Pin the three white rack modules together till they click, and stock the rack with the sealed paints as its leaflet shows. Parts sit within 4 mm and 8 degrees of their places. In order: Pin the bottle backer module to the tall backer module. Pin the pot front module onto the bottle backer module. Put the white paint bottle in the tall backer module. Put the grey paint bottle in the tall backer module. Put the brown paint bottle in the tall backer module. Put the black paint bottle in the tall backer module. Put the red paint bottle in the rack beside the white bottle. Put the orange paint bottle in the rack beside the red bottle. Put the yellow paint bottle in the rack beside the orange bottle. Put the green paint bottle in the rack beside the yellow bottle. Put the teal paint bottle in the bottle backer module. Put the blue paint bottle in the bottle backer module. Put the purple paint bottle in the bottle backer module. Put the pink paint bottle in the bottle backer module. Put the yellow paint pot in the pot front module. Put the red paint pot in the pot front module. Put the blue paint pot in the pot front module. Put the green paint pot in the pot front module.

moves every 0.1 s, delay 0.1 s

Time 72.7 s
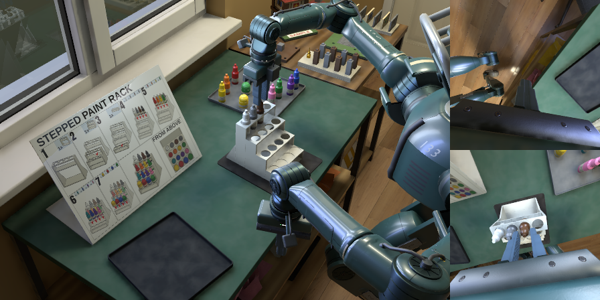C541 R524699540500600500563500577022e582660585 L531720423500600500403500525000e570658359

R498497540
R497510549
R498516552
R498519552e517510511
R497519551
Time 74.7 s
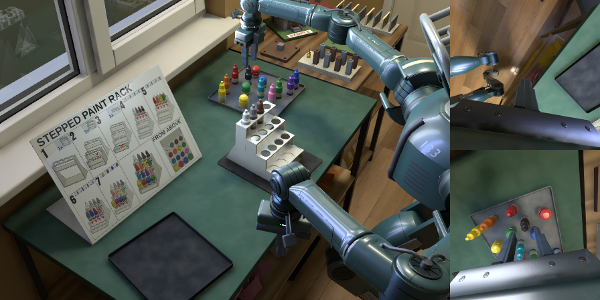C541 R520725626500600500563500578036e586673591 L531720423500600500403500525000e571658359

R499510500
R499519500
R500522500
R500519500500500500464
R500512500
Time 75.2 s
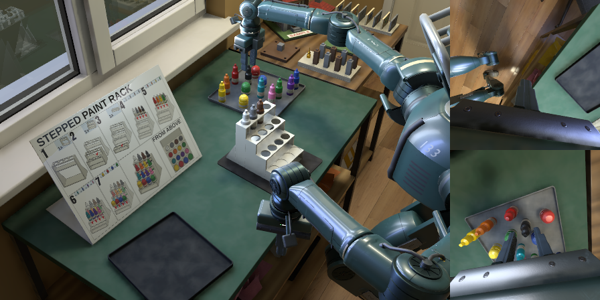C541 R520732626500600500563500578036e586676591 L531720423500600500403500525000e570658359

R499505500
R499501500
hold
hold
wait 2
R501490500
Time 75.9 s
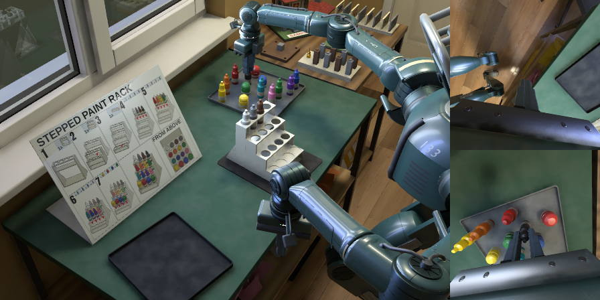C541 R520734626500600500563500578016e586676591 L531720423500600500403500525000e570658359

R501478498
R502466489
R503461480
R504461471e515485505
R505465464e515489505
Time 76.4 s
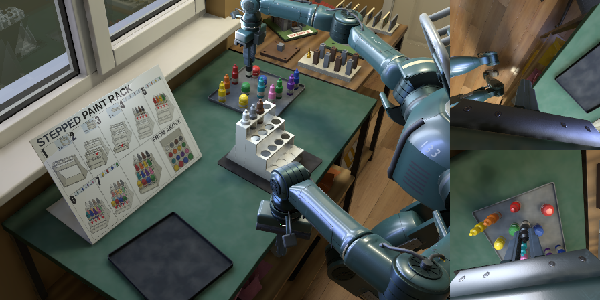C541 R520719620500600500563500577016e591671593 L531720423500600500403500525000e570658359

R506470459e512495505
R506476456e510498504
R506481452e507496502
R506484451
R506484451
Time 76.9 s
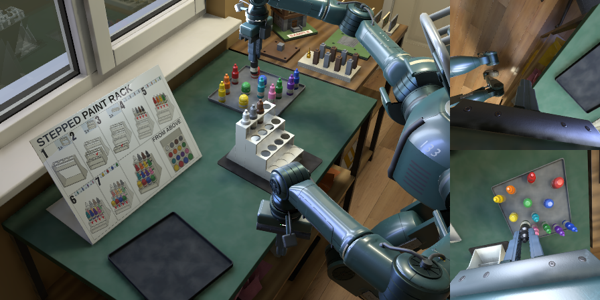C541 R523705597500600501563500577016e596669595 L531720423500600500403500525000e571658359

R506484452
R506485451
R506485450
R506485450
R506486451e488486492
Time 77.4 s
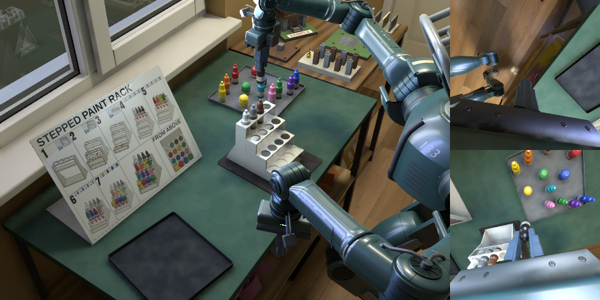C541 R527697571499600501563500577016e593666593 L531720423500600500403500525000e571658359

R506492451
R506499454
R504504464499500499500
R502504475
R501502487
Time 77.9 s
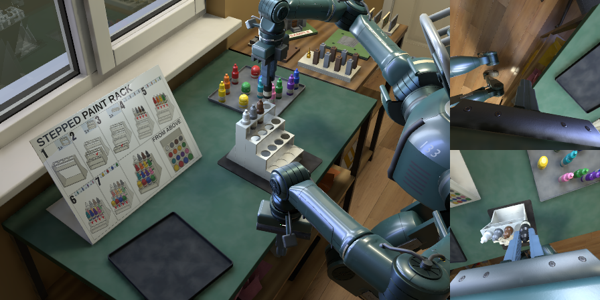C541 R529695548500600500563500577016e587661589 L531720423500600500403500525000e570658359

R501501496500500500500
hold
hold
R497502498
R496504495
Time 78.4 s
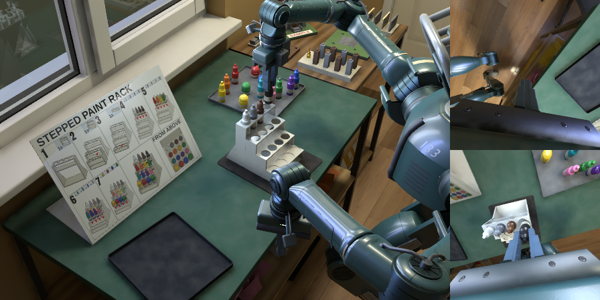C541 R530695545500600500563500577016e587661589 L531720423500600500403500525000e570658359

R497508496
R499511499
R500514501
R500517500
R500518500
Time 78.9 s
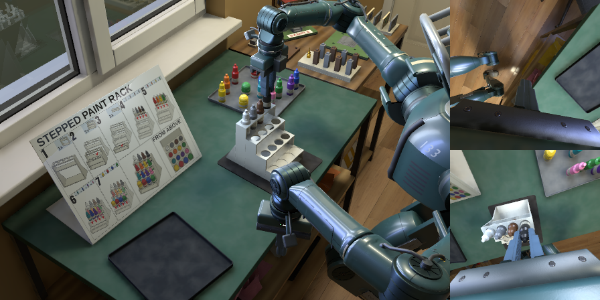C541 R529701544500600500563500577016e586663589 L531720423500600500403500525000e571658359

R500518500
R499512500e501501501
R500506500e501498500
R500502500
hold
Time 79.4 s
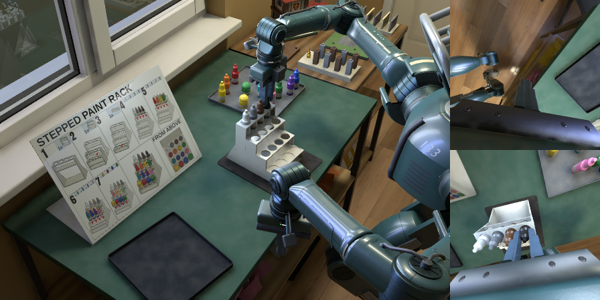C541 R529707544500600500563500577016e587664590 L531720423500600500403500525000e570658359

R500502500
hold
R500502500500500499510
R500502500500500499506
R500501500500500500500
hold
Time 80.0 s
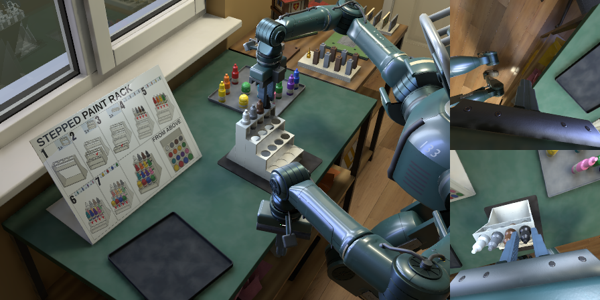C541 R529708544500600500563500577022e587664590 L531720423500600500403500525000e570658359

R500498500
R500488500
R500477501
R498473508
R496476517501500501500
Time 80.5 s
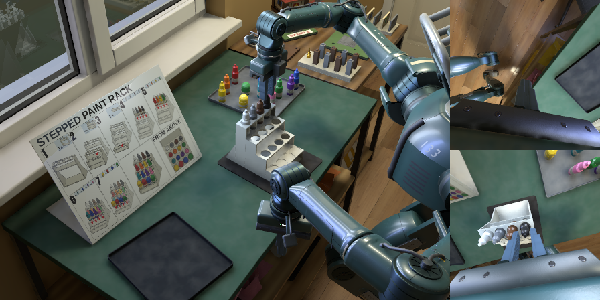C541 R528700546500600500563500577022e587662589 L531720423500600500403500525000e571658359

R493489531502500503500
R489503544503500504500
R487513550504500504500
R487517550504500504500e513509508
R488518551504500504500e515509508
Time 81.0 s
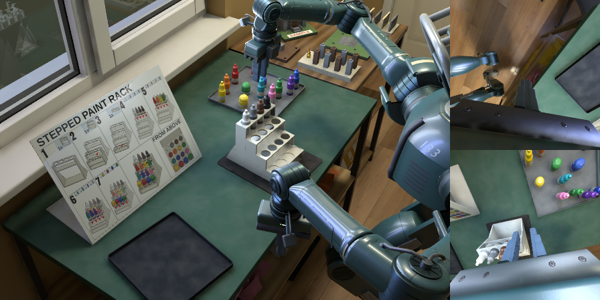C541 R523701568494600505563500577022e593666593 L531720423500600500403500525000e570658359

R487518551503500505500e511508506
R487519550503500505500
R487518549504500504514
R487518550504501504500
R487519551504501505500
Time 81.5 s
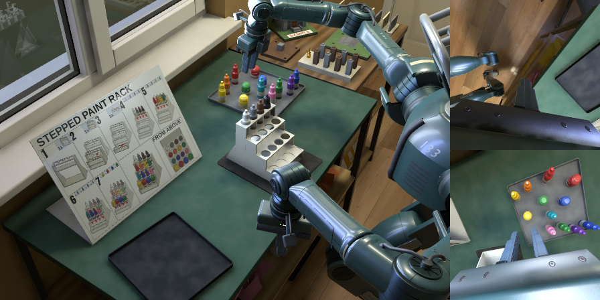C541 R516711595487599511564500577035e597671595 L531720423500600500403500525000e571658359

R487519550504500505500
R487518550504500504500
R487517549504500504500
R487516546504500505500
R490513536503500504500e490500496
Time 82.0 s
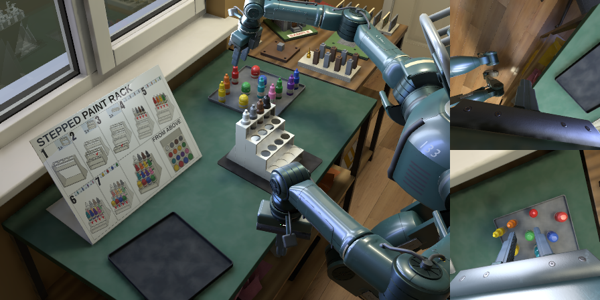C541 R510721622480596517564500577036e593673594 L531720423500600500403500525000e571658359

R493509524502500503500
R495504512
R498502504
hold
hold
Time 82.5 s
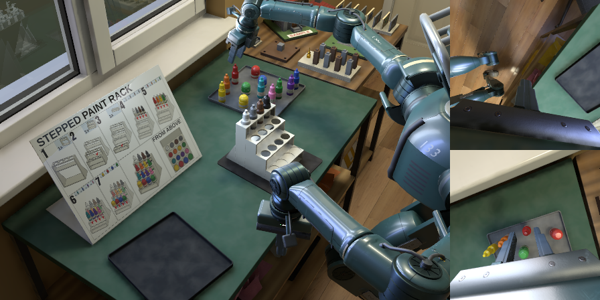C541 R508724629477596519563500577036e591673593 L531720423500600500403500525000e570658359

R500506500
R500513500
R500517499
R500517499
R500515500
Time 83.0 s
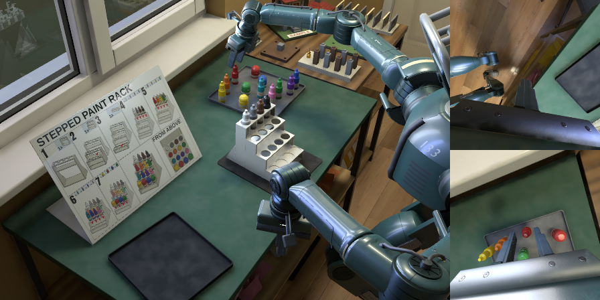C541 R508730629477596519563500577036e591675594 L531720423500600500403500525000e570658359

R500512500500500500464
R500508500
R500504500
R500502500
hold
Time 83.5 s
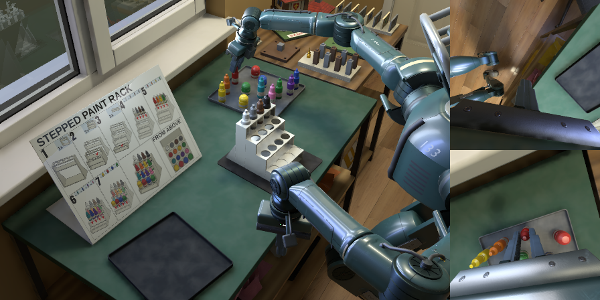C541 R508734629477596519563500577016e591676594 L531720423500600500403500525000e570658359

hold
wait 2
R500488500
R501475497
R502462488
R503457478
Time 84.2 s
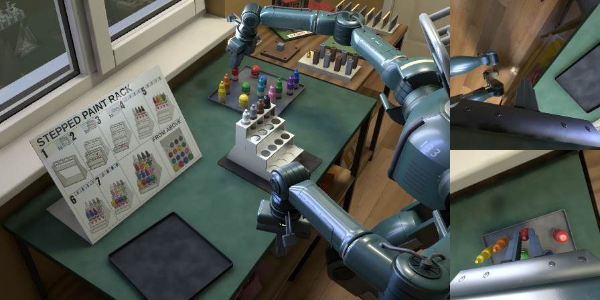C541 R508727628477596519563500577016e592674594 L531720423500600500403500525000e570658359

R504457468e509487502
R505463461
R506470455
R507477450
R507480448
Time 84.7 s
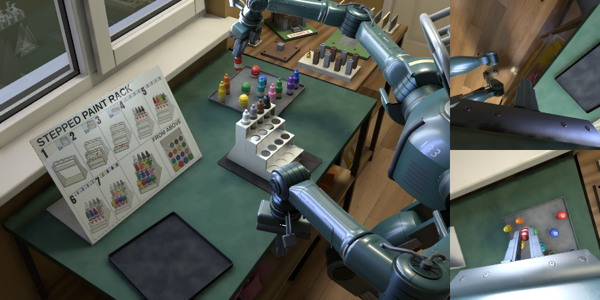C541 R510707608477595519564500577016e597670595 L531720423500600500403500525000e570658359

R506481448
R506480447e495488496
R506480447
R507480447
R506481448
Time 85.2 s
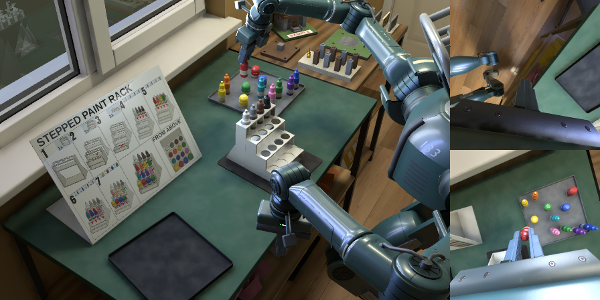C541 R514696580477595519564500577016e593665593 L531720423500600500403500525000e570658359

R506481447
R507481448e483481486
R507480447
R506482448499500499500
R506488446
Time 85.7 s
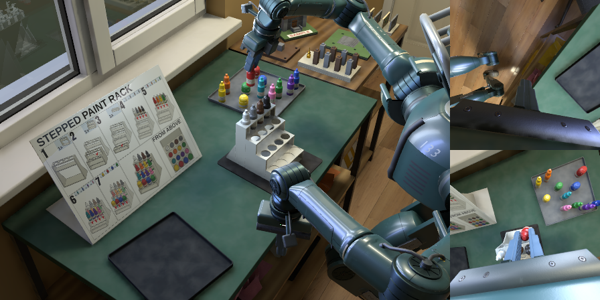C541 R518685551476595519564500577016e584655585 L531720423500600500403500525000e570658359

R506496447e480483478
R507508449
R506521454
R504535467
R502543479
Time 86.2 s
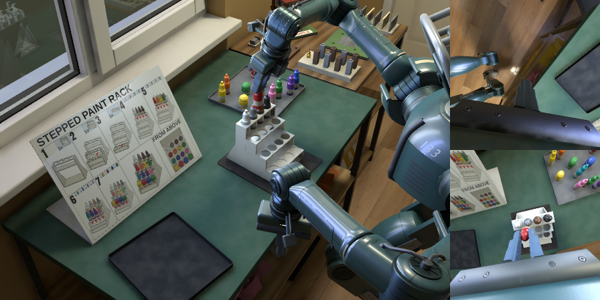C541 R521689524477595519564500577016e573651575 L531720423500600500403500525000e570658359

R501539488
R501528493e495506498
R501514497
hold
hold
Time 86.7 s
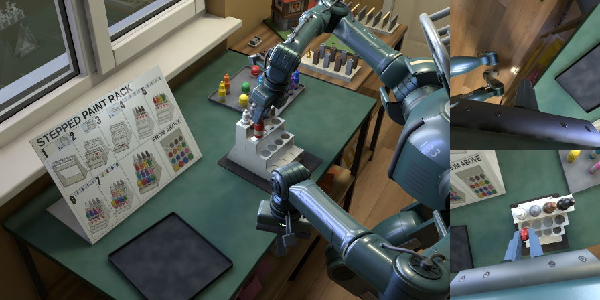C541 R522704519477595519564500577016e571655574 L531720423500600500403500525000e570658359

hold
hold
hold
R496501503
R492503504
R494506503
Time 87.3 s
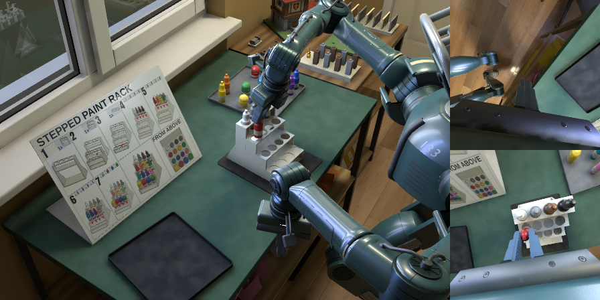C541 R520704520477596518564500577016e571655575 L531720423500600500403500525000e570658359

R498510501
R500514500
R500518500
R500519500
R500518500
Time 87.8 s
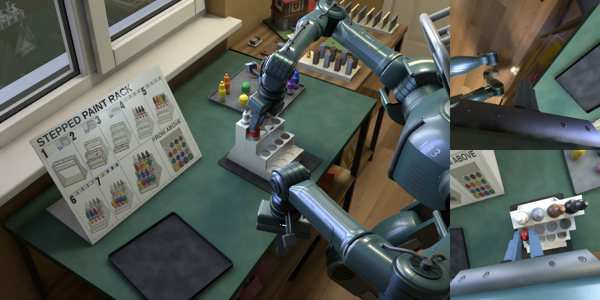C541 R519712521477596519564500577016e570659575 L531720423500600500403500525000e570658359

R500512500
R500506500
hold
hold
R500501500500500499510
R500501500500500499506
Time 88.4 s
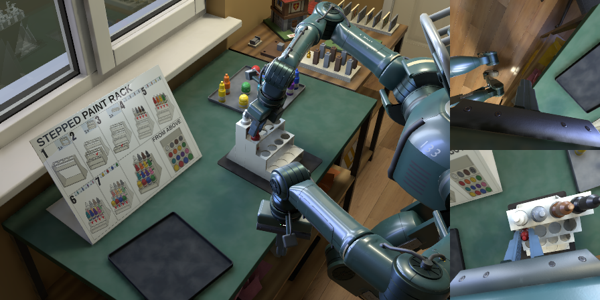C541 R519716520477595519564500577016e569660575 L531720423500600500403500525000e570658359

R500501500500500500500
hold
R500493500
R500481500
R500468502e505486499
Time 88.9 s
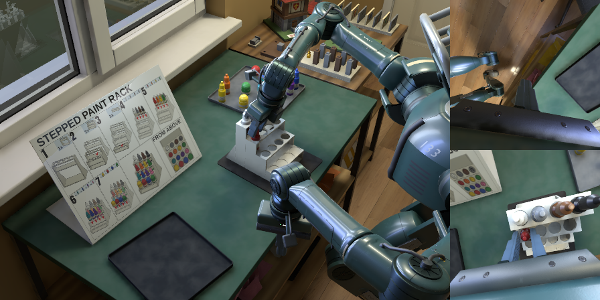C541 R519714521477596519564500577022e569659575 L531720423500600500403500525000e570658359

R499457505500499500500e508481499
R497458516500498500500
R494470530500497500500
R491485543500497500500
R490497550501496500500
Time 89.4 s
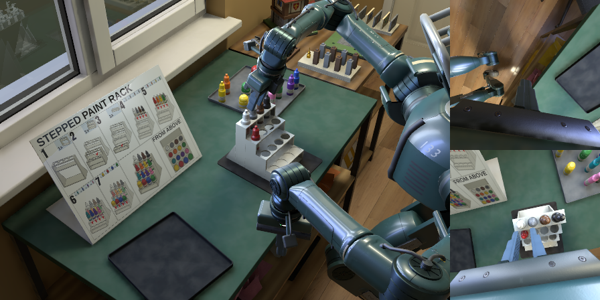C541 R517695530477596517561500579022e577655580 L531720423500600500403500525000e570658359

R489506552501496500500
R489514551500496500500e521515519
R489518551500496500500e520515517
R489519550501496501500e518515514
R490521550501496501514e516515512
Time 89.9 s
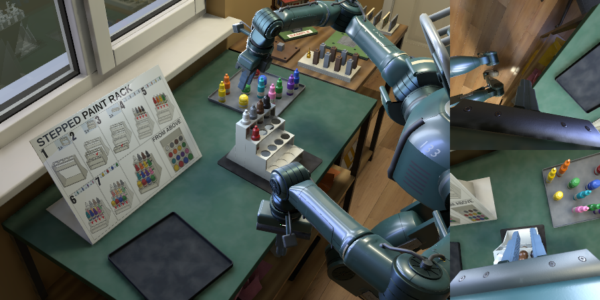C541 R512701558476596516555500584022e587664590 L531720423500600500403500525000e571658359

R490521550500496500500
R489520549500497500500
R489520550500497501500
R490520549501496501500
R490520549501496501500
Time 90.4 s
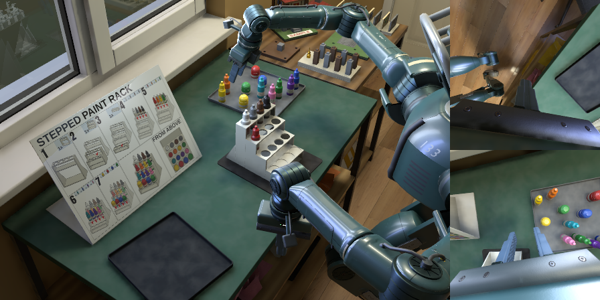C541 R506712585474596514549500587036e593671594 L531720423500600500403500525000e570658359

R489520549500496500500
R489519549500496500500e494501497
R490516541501497501500
R493511530501498501500
R496508518
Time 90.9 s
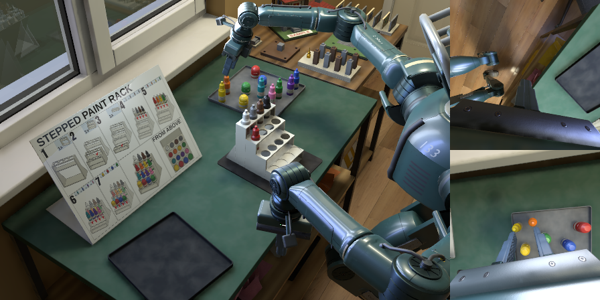C541 R501722610474596513542500591036e589673593 L531720423500600500403500525000e571658359

R497503507500499501500
hold
R500499500
hold
R500505499
